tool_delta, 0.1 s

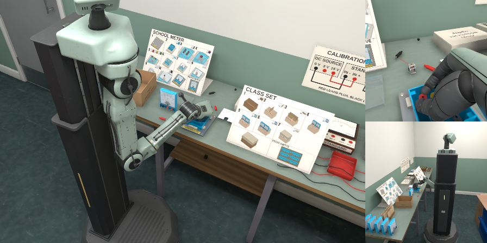R 110 1104 1262, -19 81 55, 92 -5 40, 2, tips 21 41 148, 21 71 150, 8 54 76, -13 52 68. Base. Camera 1947, 2 68 73, 100 -2 0

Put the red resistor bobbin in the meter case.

R499501502500500500498t500507498i501494498m500501499r500500500 B500500500
